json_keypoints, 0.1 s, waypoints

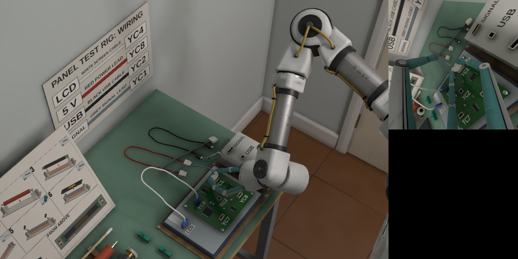R 521 -137 71, 75 -15 -64, -64 7 -77, 45, tips 0 -51 199, 17 5 202, -17 4 202. Base. Camera 142 731 1437, 29 -56 -78, -89 -46 0
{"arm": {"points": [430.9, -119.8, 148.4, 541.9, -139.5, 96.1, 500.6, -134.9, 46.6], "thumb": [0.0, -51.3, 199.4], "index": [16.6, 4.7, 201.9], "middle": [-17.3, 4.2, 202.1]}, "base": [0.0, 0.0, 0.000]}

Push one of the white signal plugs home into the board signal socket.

{"arm": {"points": [430.7, -120.3, 146.2, 536.9, -139.5, 88.1, 505.2, -136.0, 50.2], "thumb": [0.0, -51.6, 199.7], "index": [-2.9, 1.8, 196.3], "middle": [3.2, 1.8, 196.6]}, "base": [0.0, -0.6, 0.000]}
